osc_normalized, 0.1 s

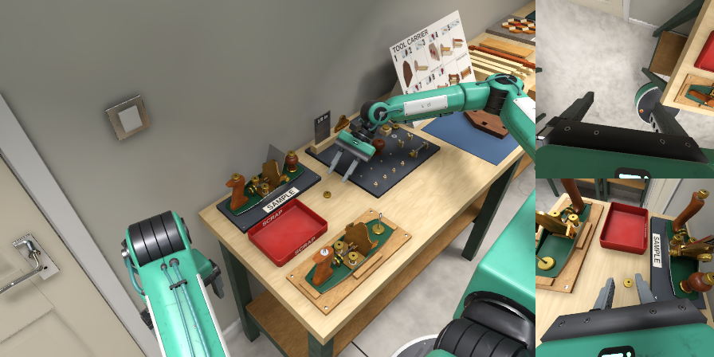R 606 -68 85, 4 73 -68, 95 18 26, 38. L 463 528 259, 0 0 -100, 0 -100 0, 110. Base. Camera 90 627 894, 56 -46 -69, -69 -72 -9

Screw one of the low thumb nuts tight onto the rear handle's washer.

[0.026, -0.020, -0.048, 0.075, 0.118, -0.098, 0.31, 0.000, 0.000, 0.000, 0.000, 0.000, 0.000, -1.00, 0.000, 0.000, 0.000]
